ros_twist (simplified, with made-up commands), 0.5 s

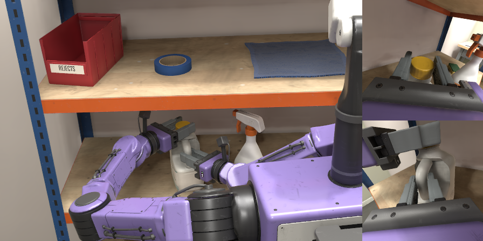R 614 246 974, 79 61 -5, 61 -79 -1, 25. L 664 247 1050, 60 -80 1, -80 -60 1, 47. Camera -707 340 1807, 88 -5 -47, -9 -99 -6

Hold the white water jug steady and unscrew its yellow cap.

right_twist: {linear: {x: 0.000, y: 0.000, z: 0.000}, angular: {x: 0.00, y: 0.00, z: 0.00}}
right_gripper: {position: 0.019}
left_twist: {linear: {x: 0.003, y: 0.002, z: -0.003}, angular: {x: 0.02, y: 0.02, z: 1.11}}
left_gripper: {position: 0.037}
